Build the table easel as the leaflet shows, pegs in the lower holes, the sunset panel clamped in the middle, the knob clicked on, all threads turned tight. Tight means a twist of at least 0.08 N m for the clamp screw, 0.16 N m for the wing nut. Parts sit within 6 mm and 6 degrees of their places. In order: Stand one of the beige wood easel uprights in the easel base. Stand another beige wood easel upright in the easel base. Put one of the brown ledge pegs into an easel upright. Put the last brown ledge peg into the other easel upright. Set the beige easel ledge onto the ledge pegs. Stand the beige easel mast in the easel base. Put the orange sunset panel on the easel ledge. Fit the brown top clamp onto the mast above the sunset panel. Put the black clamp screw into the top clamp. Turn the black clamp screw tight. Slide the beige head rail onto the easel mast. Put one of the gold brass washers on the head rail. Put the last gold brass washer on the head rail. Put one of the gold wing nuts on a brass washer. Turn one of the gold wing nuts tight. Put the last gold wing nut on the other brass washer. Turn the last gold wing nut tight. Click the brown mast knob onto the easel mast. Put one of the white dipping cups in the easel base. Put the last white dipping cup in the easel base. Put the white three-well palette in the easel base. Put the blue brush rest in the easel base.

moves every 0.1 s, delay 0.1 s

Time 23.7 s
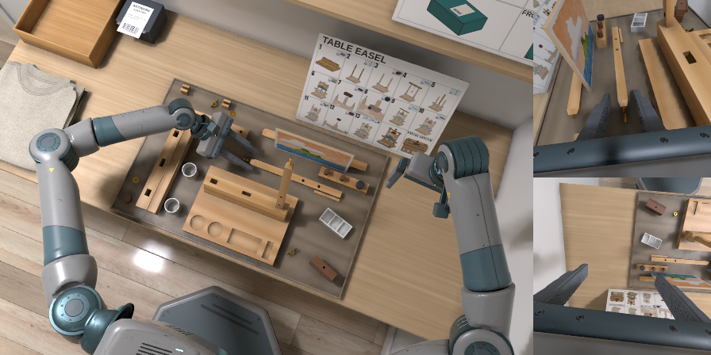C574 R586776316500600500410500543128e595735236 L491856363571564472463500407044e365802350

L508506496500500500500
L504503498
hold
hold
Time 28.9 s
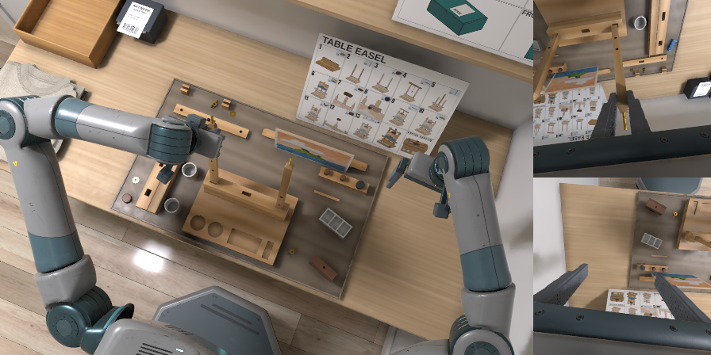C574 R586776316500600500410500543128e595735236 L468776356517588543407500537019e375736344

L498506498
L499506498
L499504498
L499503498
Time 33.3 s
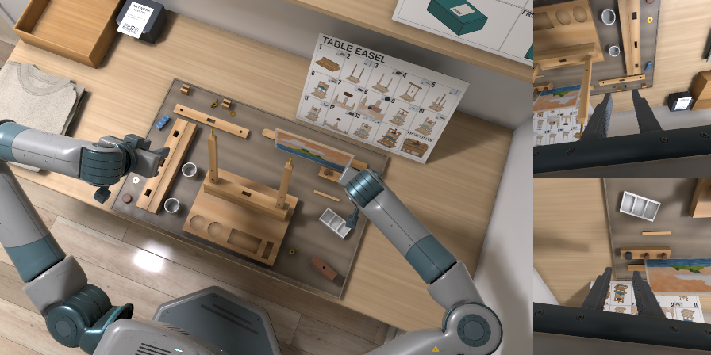C574 R566824336522593530416503554040e598750244 L433783348518588544407501537038e343746335

R465555525511503496500e483527542 L490499498
R472543520509503497500
R479530513507502497500
R487517507
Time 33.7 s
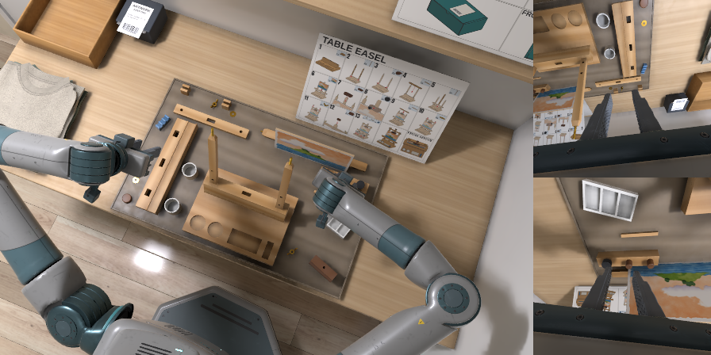C574 R555841344528588539418501558040e594759256 L429783348517588544407500537038e338748332

hold
hold
hold
hold
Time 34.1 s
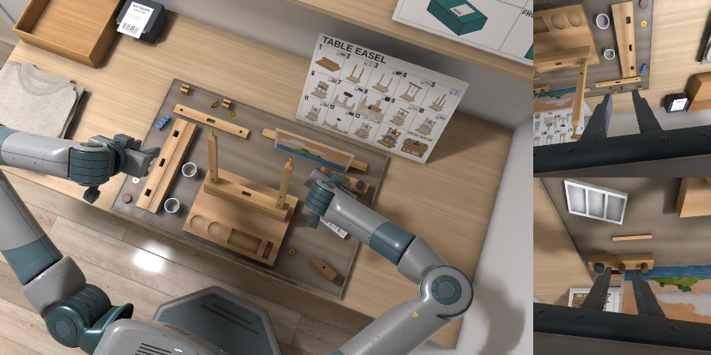C574 R553844345529587541419500558040e592762260 L429783348517588544407500537038e338748332

hold
hold
R501498499
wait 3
R502502500
R503507502
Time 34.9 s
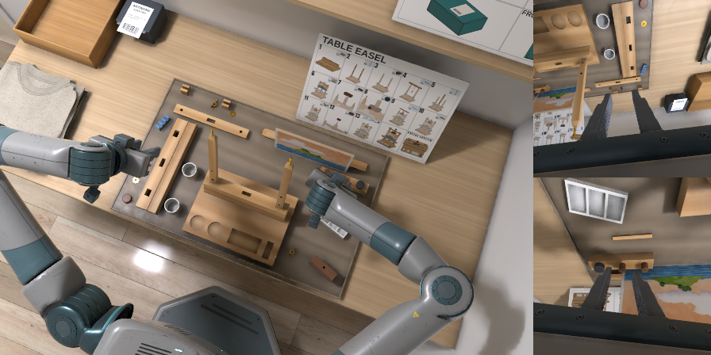C574 R553844345529587541419500558040e592762260 L429783348517588544407500537038e338748332

R505513505
R506518508
R507519509
R507518509
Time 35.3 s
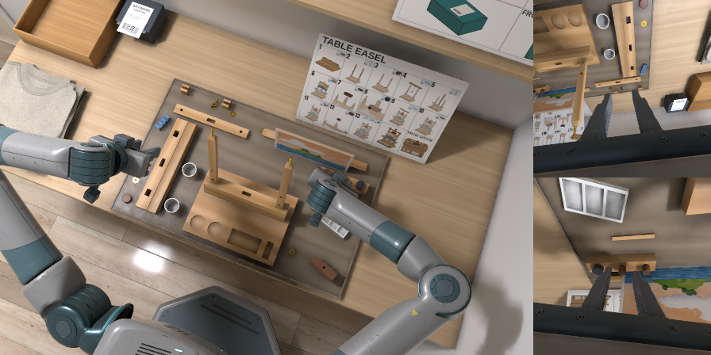C574 R555848347529587541419500558040e592764261 L429783348517588544407500537038e338748332

R505513506
R504509504
hold
hold
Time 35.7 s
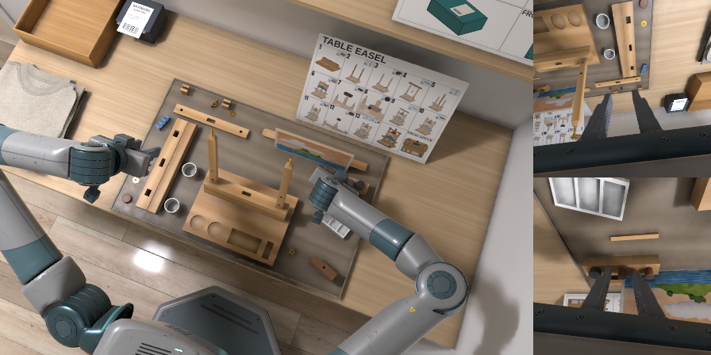C574 R556853349529587541419500558040e591767262 L429783348517588544407500537038e338748332

hold
R500499499500500500460
hold
hold
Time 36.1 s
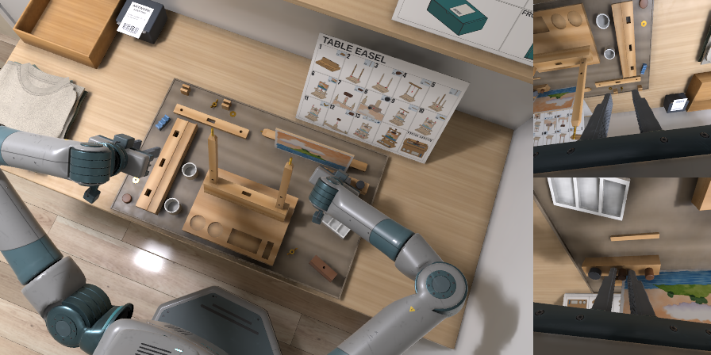C574 R556853350529587541419500558014e591768262 L429783348517588544407500537038e338748332

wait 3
R500496499
R500492499
R500485498
R500478498
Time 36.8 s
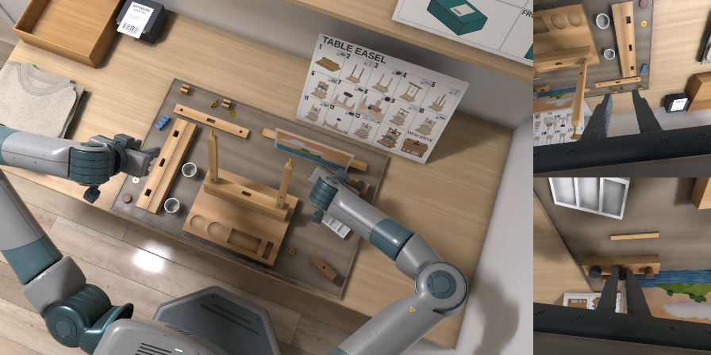C574 R556852350529587541419500558014e591767262 L429783348517588544407500537038e338748332

R498473494501503502500
R495471488503507503500
R487471477506515507500
R480472465509523510500e505489489
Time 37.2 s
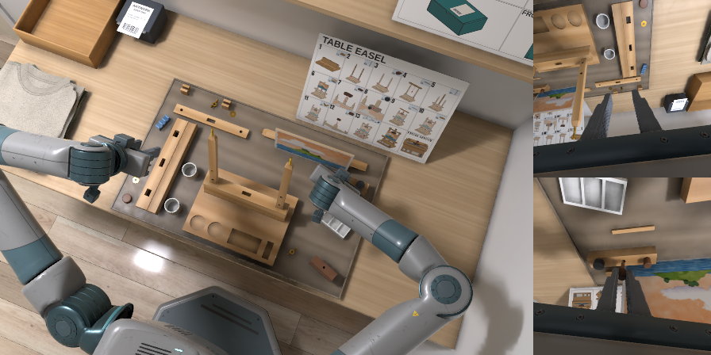C574 R555844348529586541421497562014e592763260 L429783348517588543407500537038e338748332

R470473455512531514500e504491491
R463472449515537516500e501489495
R457471448517540517500
R453468450519541517500
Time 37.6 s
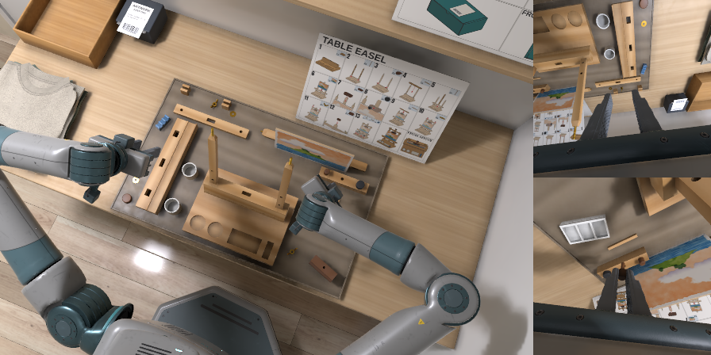C574 R546835334530585543448477582014e593760257 L429783348517588543407500537038e338748332

R450467456521541517500
R448467461522540517500
R448470467524540517500
R449473473525539517500e452486547
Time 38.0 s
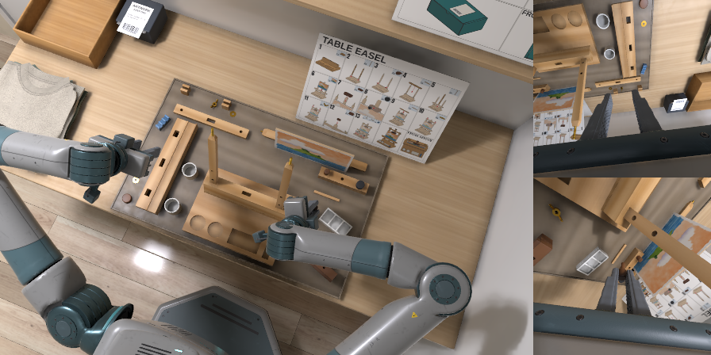C574 R530825320535581548493451587014e588757263 L429783348517588544407500537038e338748332

R452479479526538517500e443474546
R455485484527537517500e433460542
R461494489527536518500e431454534
R466502492528535520500e430454527
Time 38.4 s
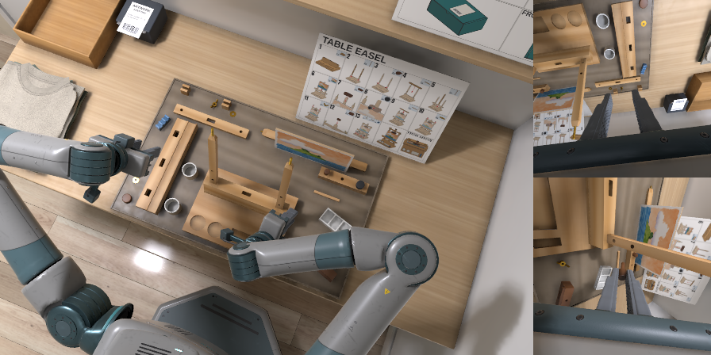C574 R515818314542573554537432563014e571749277 L429783348517588543407500537038e338748333

R474510496528534521500e432462522
R480517498528533522500e434470519
R487524500527531522500e438478517
R491527502525528521500e443486515
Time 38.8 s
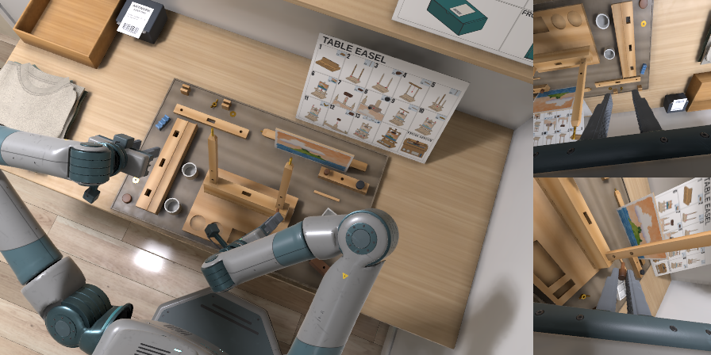C574 R506822313547565559569431521014e549736286 L429783348517588544407500537038e339748333

R496528502522524519500e459501515
R499525502518519516500
R501520501513514512500
R501514500509509508500
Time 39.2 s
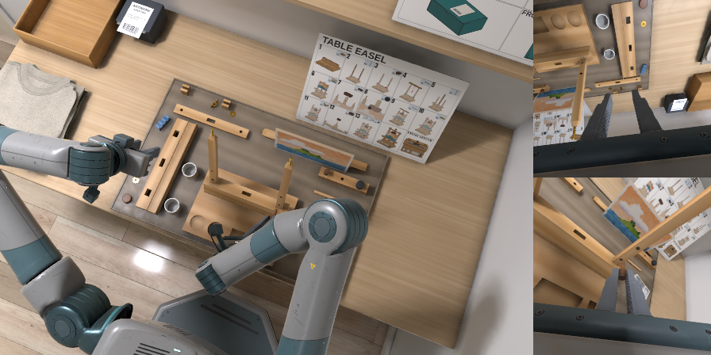C574 R505831314550561561583445486014e533734291 L429783348517588543407500537038e339748333

R501507499505505505500
R500503498
hold
hold
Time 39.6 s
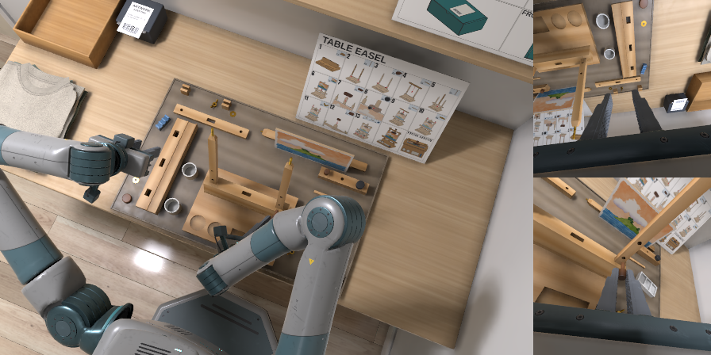C574 R505834314551560562585451478014e533739293 L429783348517588543407500537038e339748333

hold
R501499500
R501499502
R502500504
R503500505
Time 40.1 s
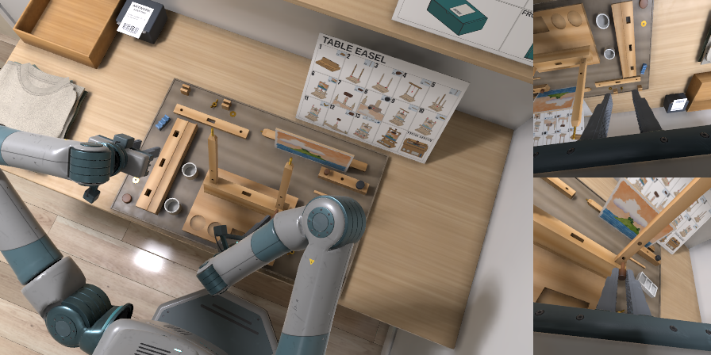C574 R505834315550561561585451478014e533739293 L429783348517588544407500537038e339748333

R504501506
R504500506
R504501506
R503500505499500500500
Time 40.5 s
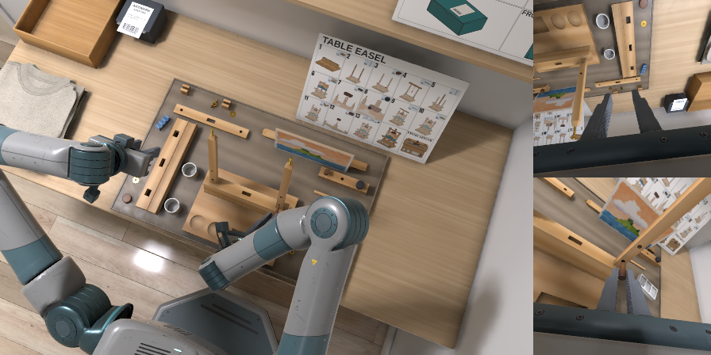C574 R506834317551561562585451478014e535739293 L429783348517588544407500537038e339748333

R502500503
R501500501
hold
hold
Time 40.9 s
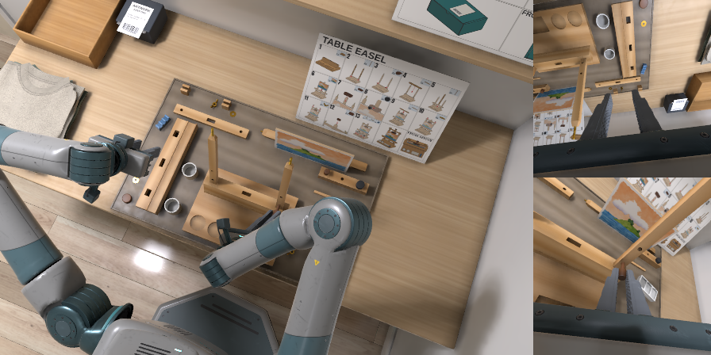C574 R506834318551561561585451479014e536739292 L429783348517588544407500537038e339748333

hold
R501500501
R502500502
R503500505
R504501507e503499499
R504501508
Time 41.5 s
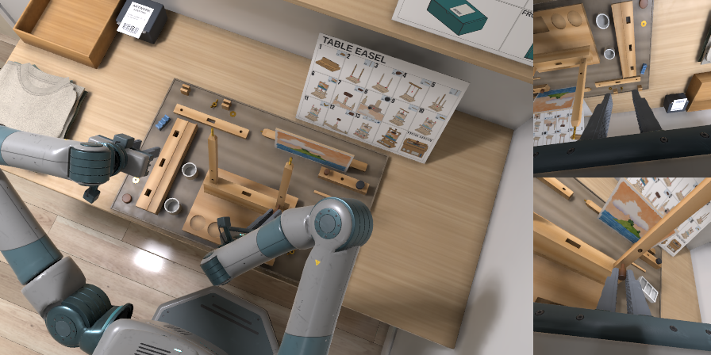C574 R507835320551561561585451479014e537740292 L429783348517588544407500537038e339748333

R504501508501500500500
R503501506
R503500504
R502500502
